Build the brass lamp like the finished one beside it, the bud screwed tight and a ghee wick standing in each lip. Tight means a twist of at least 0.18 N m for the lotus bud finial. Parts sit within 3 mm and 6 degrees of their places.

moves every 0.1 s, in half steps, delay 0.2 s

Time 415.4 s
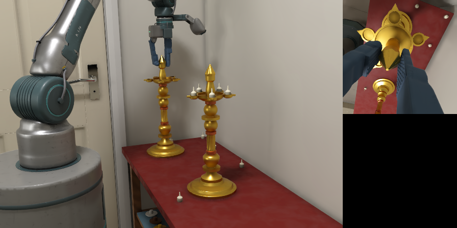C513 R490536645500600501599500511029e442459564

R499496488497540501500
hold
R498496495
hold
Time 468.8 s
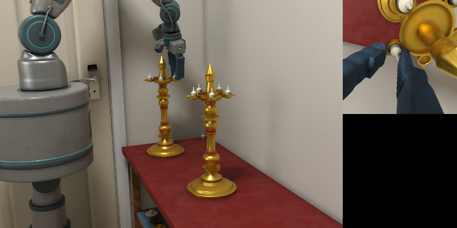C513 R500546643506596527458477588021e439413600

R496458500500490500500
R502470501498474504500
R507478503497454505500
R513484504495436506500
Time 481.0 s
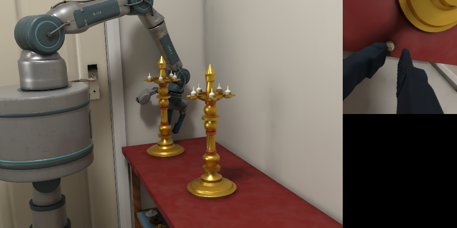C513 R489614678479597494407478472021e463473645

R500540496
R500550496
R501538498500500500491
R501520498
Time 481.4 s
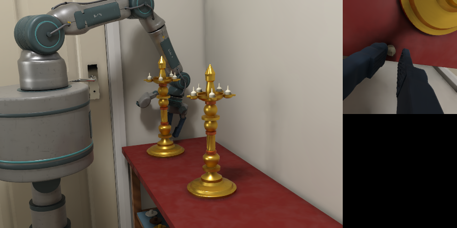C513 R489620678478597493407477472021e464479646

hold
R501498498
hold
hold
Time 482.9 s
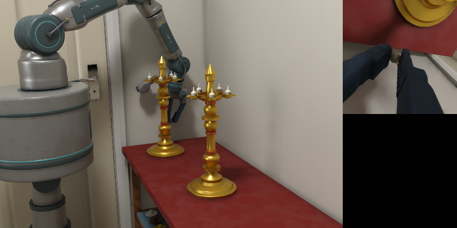C513 R490596679480598494406479473015e459457641

R507376503502486501500
R506374501502484501500
R501376494502484501500
R491378478501482503500
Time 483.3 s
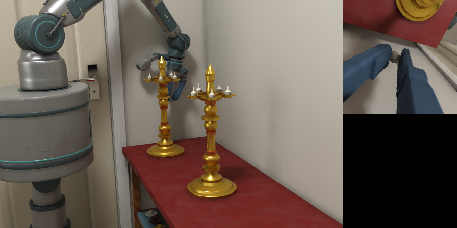C513 R492571681481598494409480464015e452443635

R483386458501482503500
R466404432499482502500
R453428413496482503500
R446464405495484502500
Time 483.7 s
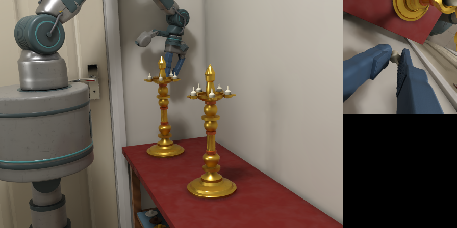C513 R490548675481598493414480453015e444428626

R448494410494486499500
R463514435496488500500
R478520463496490500500
R492516485497494501500
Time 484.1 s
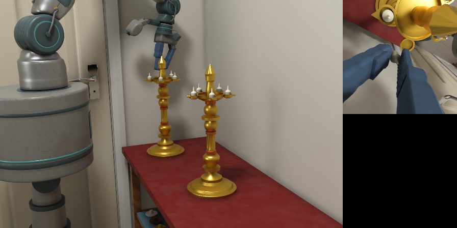C513 R479542658482598488420479444015e436418617

hold
R498498499
hold
hold
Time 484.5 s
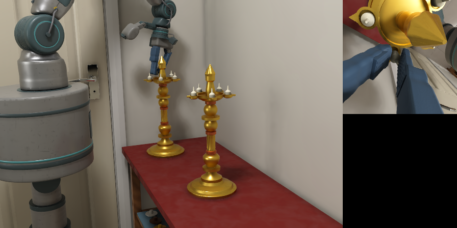C513 R478545655482597487422477442015e437418618

R499506497
R497512496
R497514496
R499510497500500500506
R497504496
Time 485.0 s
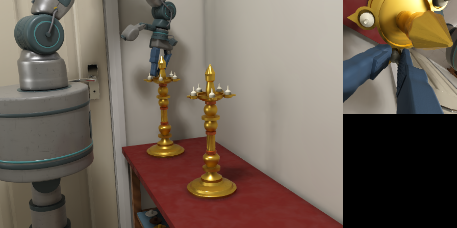C513 R478547655482597487422477442015e438419618

hold
hold
hold
hold
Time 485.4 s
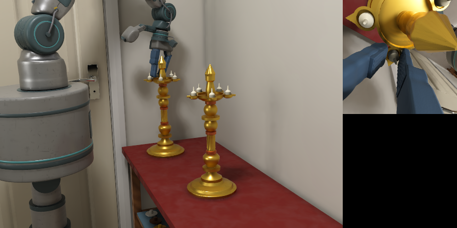C513 R478548655482597486422477442021e438420619

R495482496
R494464495
R494448495
R490444493
R472440484
R451438472500500500529
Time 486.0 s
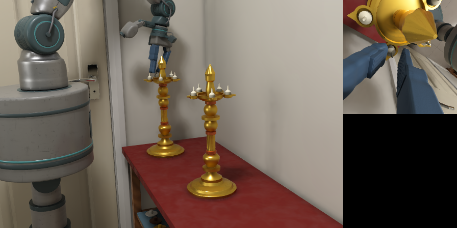C513 R477541654482597486422477442021e434416615

R429436454
R420436441
R418442427
R419450420
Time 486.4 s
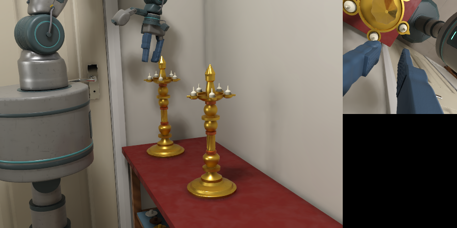C513 R466529648482598487422478442049e420406604

R426458419
R433464427
R450474447
R467484466
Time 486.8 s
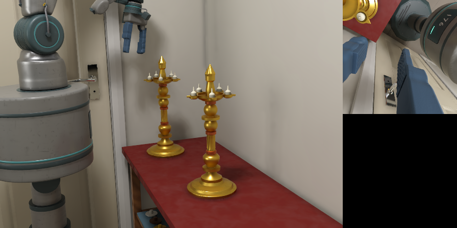C513 R451519633483598487422478442050e404400589

R484494483
hold
hold
hold
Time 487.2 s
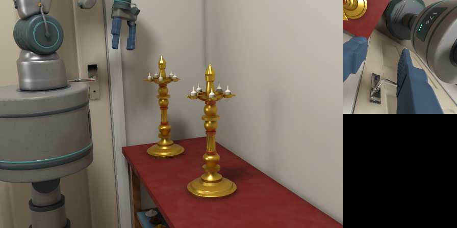C513 R445517627482597487422478442050e399399585

hold
hold
hold
hold
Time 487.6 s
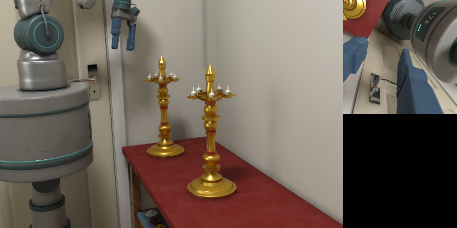C513 R445517627482597486422477442050e399399585

hold
hold
hold
hold
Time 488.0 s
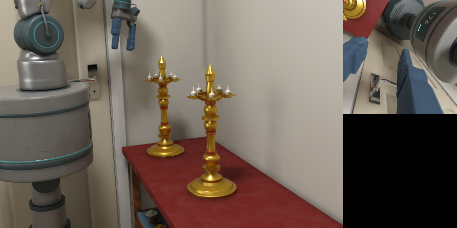C513 R445517627482597486422477442050e399399585

done
